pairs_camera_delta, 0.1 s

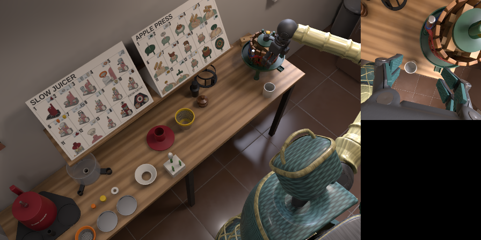R 464 -306 1681, -3 41 91, 76 -58 28, 89. Base. Camera 2323, -5 -50 -87

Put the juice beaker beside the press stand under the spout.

position x=+4 y=+45 z=+26 rotation rx=-3.1 ry=+2.0 rz=-1.0 | base forward=+0 left=+0 turn_left=+0.0
